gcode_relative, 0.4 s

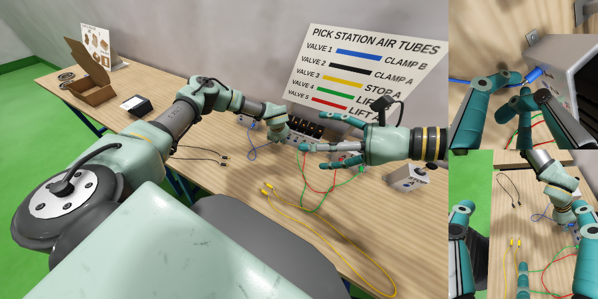R 436 -31 318, 9 81 -58, 83 -38 -40, 142, tips 0 -82 147, 71 41 147, -71 41 147. L 667 80 50, 46 -15 -88, 89 8 45, 23, tips 0 -28 101, 14 -3 144, -14 -4 144. Base. Head 33 52. Camera 91 40 615, 52 33 -79, 54 -84 0

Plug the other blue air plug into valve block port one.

T1 G91 G1 X0.3 Y0.0 Z-0.1
T2 G91 G1 X0.0 Y0.0 Z-0.1 A0.0 B0.0 C0.0 S28.9
T2 M100 (thumb) 0.0 -0.1 1.0
T2 M100 (index) 0.2 -4.7 2.7
T2 M100 (middle) -0.3 -3.9 1.7
